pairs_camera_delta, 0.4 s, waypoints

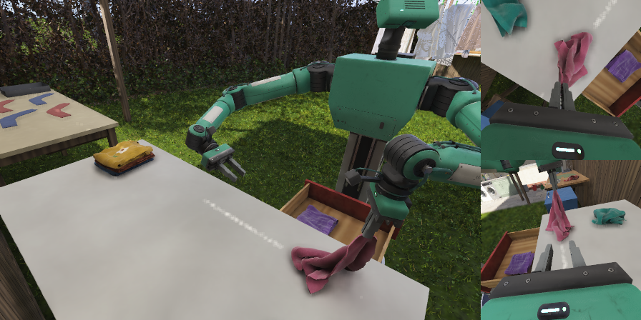R -9 49 819, 71 62 -33, -64 36 -68, 34. L 304 170 593, -13 85 51, 23 -48 85, 3. Base. Camera 1461, 3 -87 -49

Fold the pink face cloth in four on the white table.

R: position x=+0 y=+0 z=+0 | L: position x=-20 y=-68 z=-22 rotation rx=+0.6 ry=+2.8 rz=+4.3 grip=-1 | base forward=+0 left=+0 turn_left=+0.0
